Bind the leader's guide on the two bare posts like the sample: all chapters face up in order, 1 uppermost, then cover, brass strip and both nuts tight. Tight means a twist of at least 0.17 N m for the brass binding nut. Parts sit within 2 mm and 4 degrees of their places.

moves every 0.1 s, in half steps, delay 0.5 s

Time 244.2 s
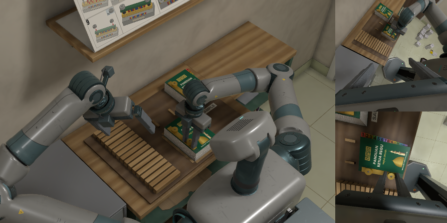C548 R536863538500600500575500434032e613810571 L485779481536589526593467482128e409755406

R500498497500358500500
R501498498500358500500e500486503
R501498498500358500500
R501500498500356500500
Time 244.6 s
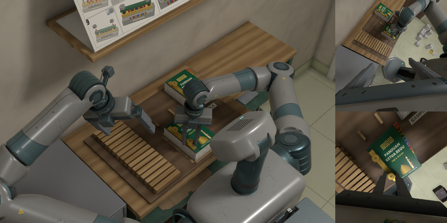C548 R536863538500600500600500504032e613808571 L485779481536589526593467482128e409755406

R502500497500356500500
R501498498500356500500
R501498498500356500500e500486503
R501498498500356500500
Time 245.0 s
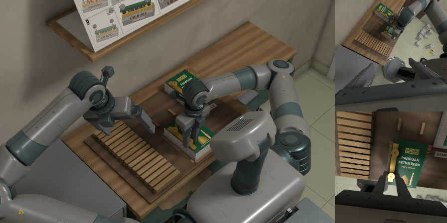C548 R536863538500600500564500576032e612806572 L485779481536589526593467482128e409755406

R501498498500356500500
R501498498500356500500
R501498498500358500500
R501498498500358500500e499488502
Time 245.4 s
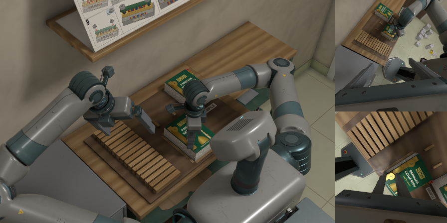C548 R536863538500600500486500599032e613804572 L485779481536589526593467482128e409755406

R501498498500356500500
R501498498500356500500
R501498498500356500500
R501498498501356498500
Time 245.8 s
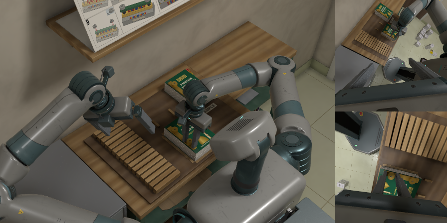C548 R536863538500600500423500564032e613802572 L485779481536589526593467482128e409755406

R501498498501356498500e493486502
R501500498501356498500
R501498498500358500500
R501498498500382500500
